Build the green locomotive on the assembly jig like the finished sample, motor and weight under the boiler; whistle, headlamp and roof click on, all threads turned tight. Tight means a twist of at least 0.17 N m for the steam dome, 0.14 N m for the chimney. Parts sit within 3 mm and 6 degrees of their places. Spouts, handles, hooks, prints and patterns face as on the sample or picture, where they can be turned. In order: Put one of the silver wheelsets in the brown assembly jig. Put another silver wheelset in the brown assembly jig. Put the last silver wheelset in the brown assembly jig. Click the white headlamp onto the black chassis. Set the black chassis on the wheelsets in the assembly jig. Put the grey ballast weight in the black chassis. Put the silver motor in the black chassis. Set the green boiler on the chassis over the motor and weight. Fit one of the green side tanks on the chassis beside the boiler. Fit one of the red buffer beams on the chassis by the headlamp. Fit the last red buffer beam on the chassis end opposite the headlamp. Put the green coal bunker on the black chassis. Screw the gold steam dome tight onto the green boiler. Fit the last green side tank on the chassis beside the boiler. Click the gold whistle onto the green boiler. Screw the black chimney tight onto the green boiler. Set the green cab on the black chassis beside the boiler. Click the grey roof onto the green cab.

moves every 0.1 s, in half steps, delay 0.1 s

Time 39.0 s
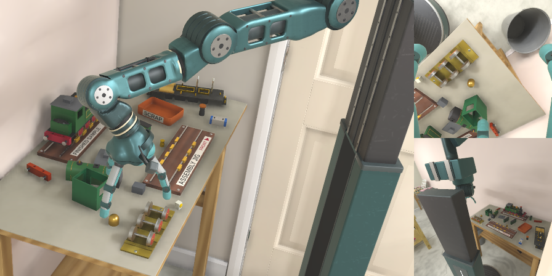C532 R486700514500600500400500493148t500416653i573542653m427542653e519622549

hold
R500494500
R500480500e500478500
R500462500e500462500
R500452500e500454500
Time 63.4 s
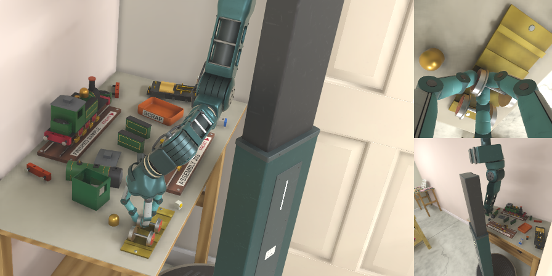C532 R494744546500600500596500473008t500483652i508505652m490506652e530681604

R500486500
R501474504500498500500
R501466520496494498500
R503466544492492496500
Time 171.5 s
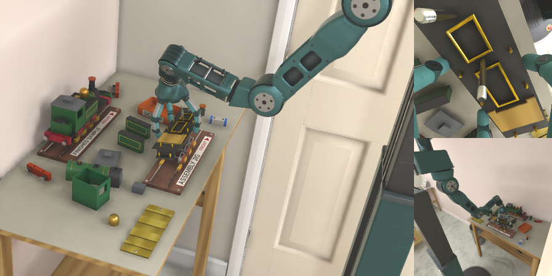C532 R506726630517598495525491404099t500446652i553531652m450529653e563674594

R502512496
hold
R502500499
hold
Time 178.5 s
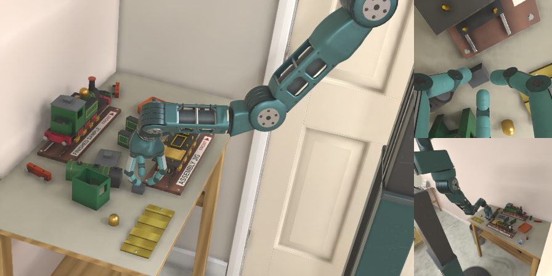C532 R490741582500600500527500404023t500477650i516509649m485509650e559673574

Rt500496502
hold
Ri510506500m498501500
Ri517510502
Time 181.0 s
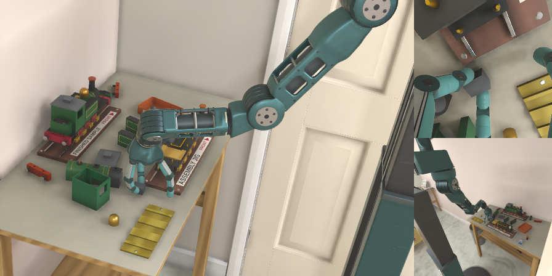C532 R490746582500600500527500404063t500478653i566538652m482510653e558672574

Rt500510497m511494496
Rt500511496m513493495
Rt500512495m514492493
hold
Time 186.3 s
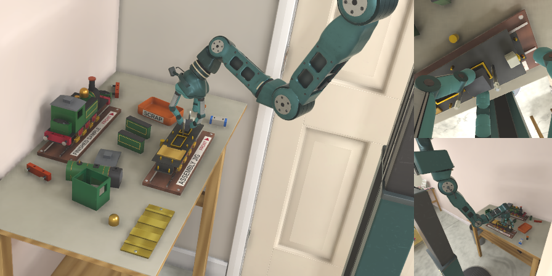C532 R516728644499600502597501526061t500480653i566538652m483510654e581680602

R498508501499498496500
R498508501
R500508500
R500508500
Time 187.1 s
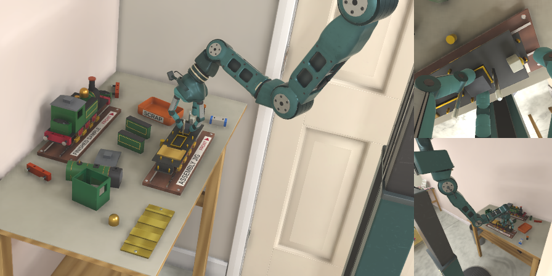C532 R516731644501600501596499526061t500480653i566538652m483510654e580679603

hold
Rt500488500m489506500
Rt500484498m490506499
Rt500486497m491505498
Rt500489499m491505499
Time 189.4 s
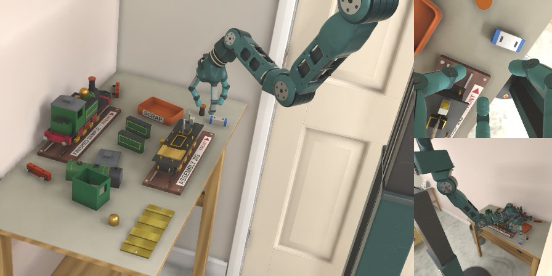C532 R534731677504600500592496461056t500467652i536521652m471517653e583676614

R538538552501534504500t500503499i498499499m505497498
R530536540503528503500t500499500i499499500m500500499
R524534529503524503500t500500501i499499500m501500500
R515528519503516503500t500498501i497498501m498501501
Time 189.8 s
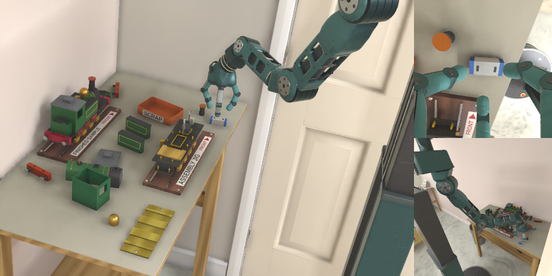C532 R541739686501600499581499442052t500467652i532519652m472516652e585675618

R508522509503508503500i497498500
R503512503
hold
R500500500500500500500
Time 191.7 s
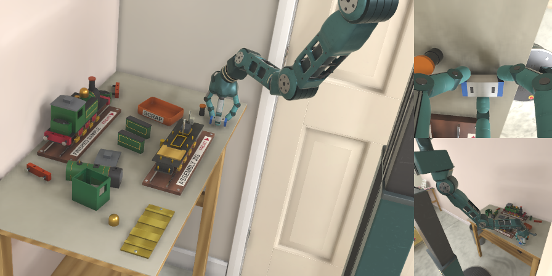C532 R542746687500600500579500439034t500476653i523513653m478513653e585674619

Rt500503498i499499499m504498498
Rt500508497i495497497m510494496
Rt500511496i489494495m515491494
Rt500512495i486492493m517490492
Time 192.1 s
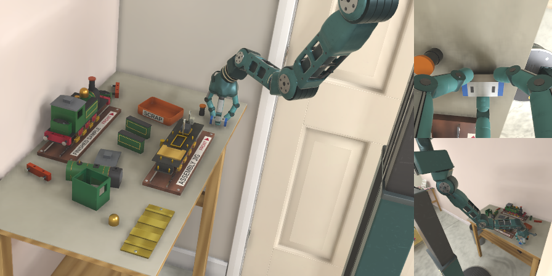C532 R542747687500600500579500439031t500478652i521512652m478513653e585674619

Ri488493495m517490492
Ri489494495
Rt500510496m516490492
hold
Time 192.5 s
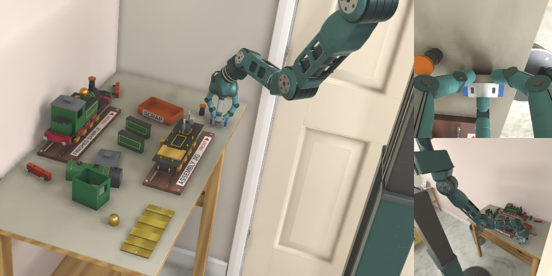C532 R542747687500600500579500439027t500480652i517510651m478513653e585674619

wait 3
R495490494497494497500
R490478488495486494500
R482464478492476491500
R476454465491468489500
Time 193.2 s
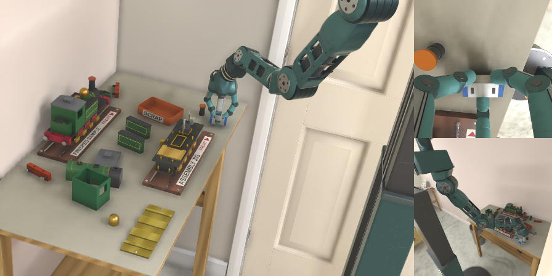C532 R541744685503600498583497444027t500480651i517510651m478513653e584674619

R468442451487462490500
R462434441484456490500
R458424433484452490500
R456420425485448491500
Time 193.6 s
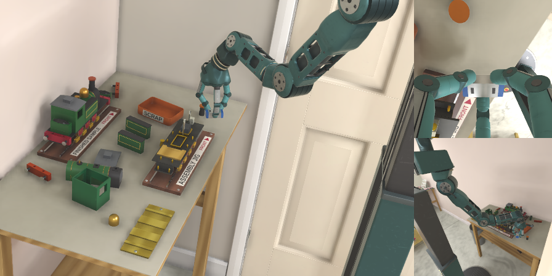C532 R534732674512599491595486471027t500481651i517510651m478513653e579672619

R454422419485444494500
R452426413488442495500
R449434407490440498500
R447448401493436501500
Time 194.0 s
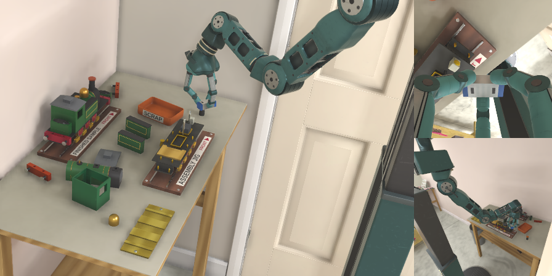C532 R525716658520597490598481511027t500481651i517510651m478513653e572670616

R446466397497434505500
R446482397499436511500
R454510406498444517500
R464534421498452520500
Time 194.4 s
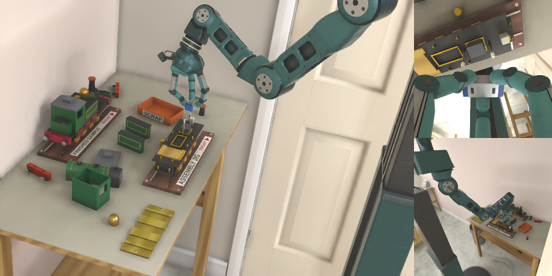C532 R513710637518598498583486554027t500481651i517510651m478513653e567672608

R477554444497466521500
R488560466495480519500
R496560485496492511500
R499552496
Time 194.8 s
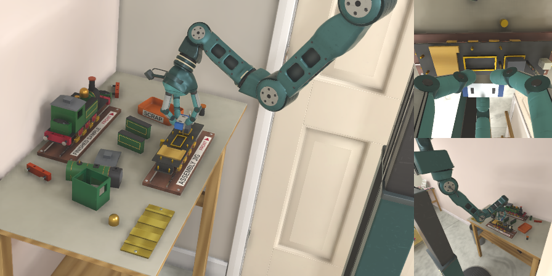C532 R509722627505600498571498571027t500481651i517510651m478513653e572676603

R500538500
R500528500
R500514500
hold
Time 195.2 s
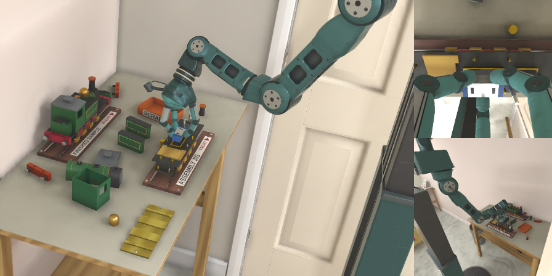C532 R509729627505600498571498571027t500481651i517510651m478513653e572676603

hold
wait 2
R500502500
R501506502
R501508502499500498500
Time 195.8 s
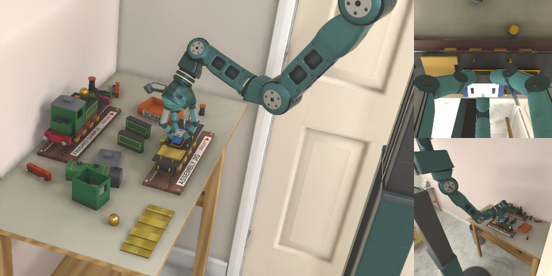C532 R509729627505600498571498571027t500481651i517510651m478513653e572676603

R501508502
R500508500
R500508500
R500508500
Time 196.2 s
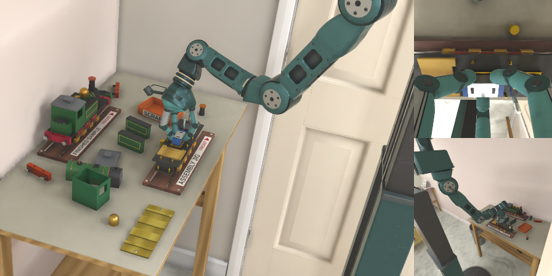C532 R509731627505600498571498571027t500481651i517510651m478513653e572676603

R500506500
R500504500
hold
hold
Rt500505498i494497497m513492494
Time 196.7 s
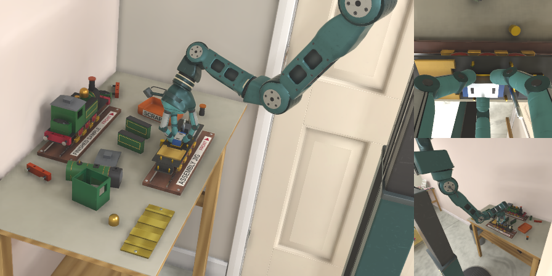C532 R509732627505600498571498571027t500480651i517510651m477513653e572676603

Rt500488501i509505501m497501499
R500498500t500470502i526515502m480512500
R500494500t500466501i531518501m474515499
R500484500t500474499i526515500m477513499
R497474500503498500500t500488499i518510499m488507499
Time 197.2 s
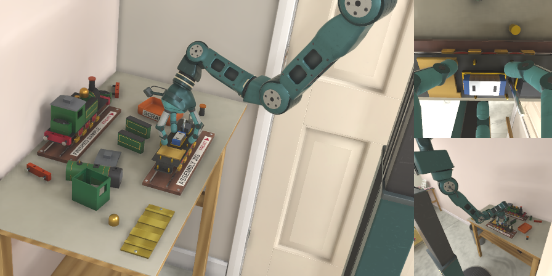C532 R509730627505600498571498571085t500447653i541524652m455526653e572676603

R490470498510480500500
R482470494521460501500i502501500
R471472487531440503500
R463474481537428504500
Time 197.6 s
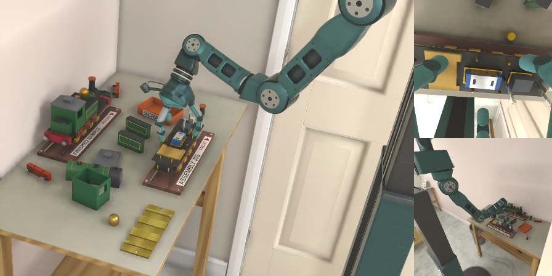C532 R506724626503599512551488585098t500443652i551529652m451528652e569675601

R455476477539418504500
R451480475541414505500
R449486472538412505500
R449490469537412504500i499500500
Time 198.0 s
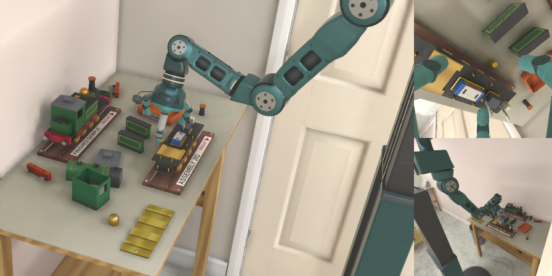C532 R495720622484592536496463593098t500443652i550529652m451528652e564674595

R452496467535410502500
R456500466534408500500
R462506464533408496500
R468508461532410492500
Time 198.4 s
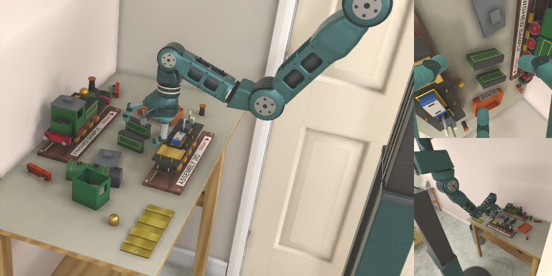C532 R485720615459582539444443560098t500443652i550529652m451528652e563674589

R475510461530410486500
R481510458528408480500
R484510456525408477500
R490512454522410474500
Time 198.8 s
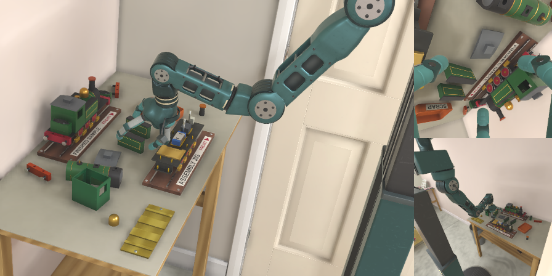C532 R481722606448582524416446501098t500443652i550529652m451528652e561674585

R496512451520412468500
R502510449518412465500
R506510448516412463500
R512512449515412462500
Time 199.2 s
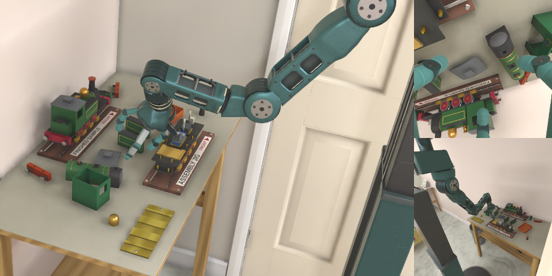C532 R481724596459591505424469443098t500443652i550529652m451528652e557671581

R515510449514418463500
R516510453512426464500
R515508459510434468500
R516506463508442472500
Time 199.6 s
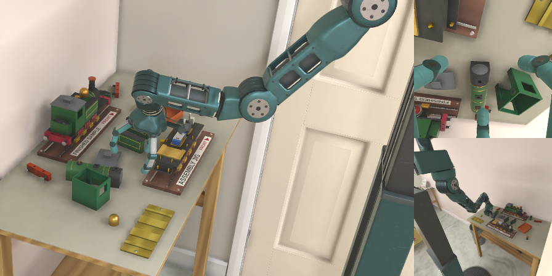C532 R485727586484599498460491409098t500443652i550529652m451528652e553668576

R514506470508452478500
R511504475506462482500
R508504481504472486500
R507502486502480490500
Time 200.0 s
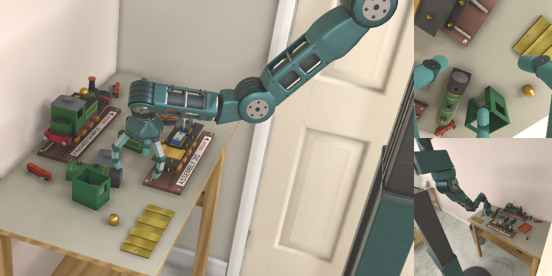C532 R488728580498600499488499401098t500443652i550529652m451528652e552667572

R505502493502488496500
hold
hold
hold
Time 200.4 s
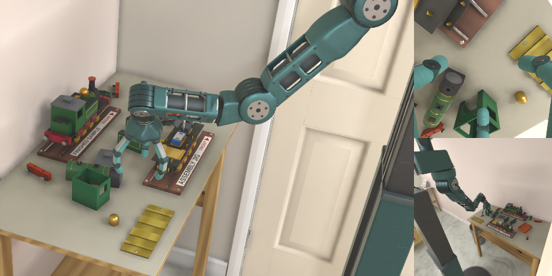C532 R488728580500600500493500400098t500443652i550529652m451528652e552667572

R500500500 B504500500
B516500500
B532500501
B547501506
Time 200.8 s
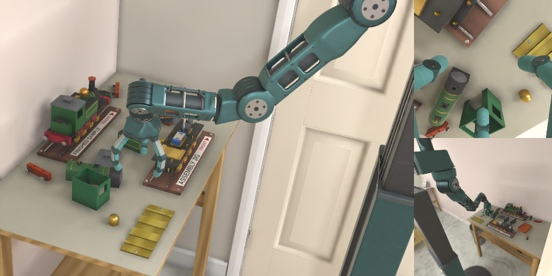C532 R484727583499600500491500400098t500443652i550529652m451528652e546668575

B555501509
B555501508
B547501506
B534502506
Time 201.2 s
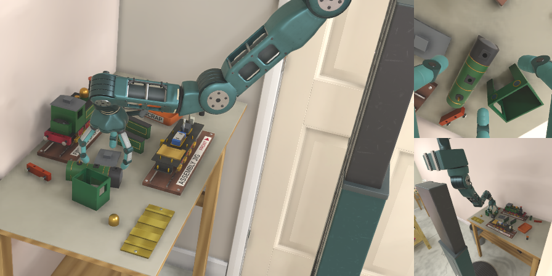C532 R460729588500600500492500400098t500443652i550529652m451528652e525667580

B517502505
hold
hold
hold
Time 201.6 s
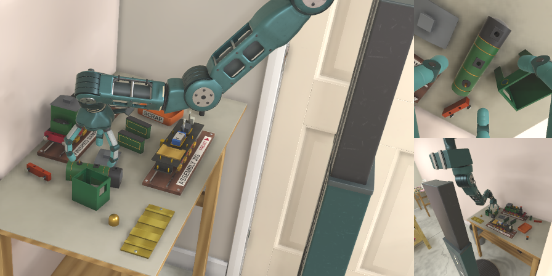C532 R457728587500600500493500400098t500443652i550529652m451528652e521667580

hold
hold
hold
hold
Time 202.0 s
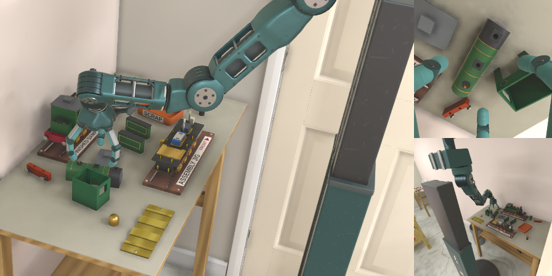C532 R457728588500600500493500400098t500443652i550529652m451528652e521667580

hold
R502522499t500501500i498499500m502499500 B500500500
R496548498t500505500i495497500m505497500
R496562498
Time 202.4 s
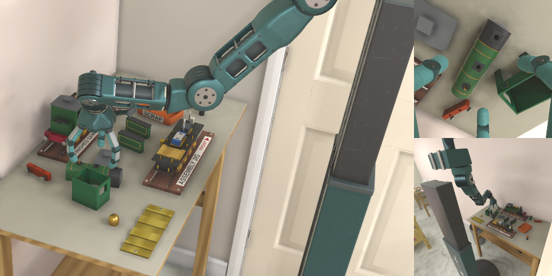C532 R457733588500600500493500400094t500444652i548528652m453527652e520667580

R496558498t500504500i495497500m505497500
R500548500t500505500i496497500m504498500
R503534500
R501522502t500504500i494497500m506497500
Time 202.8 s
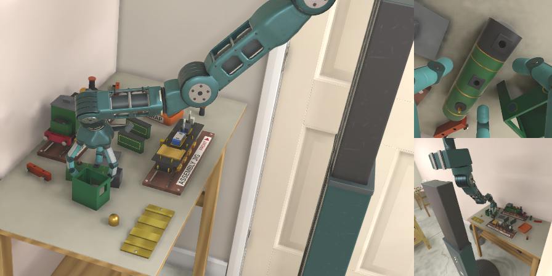C532 R457743588500600500493500400082t500450652i543525652m458525652e518664579

R500516500t500502500i499499500m501499500
hold
R500504500
R500500500
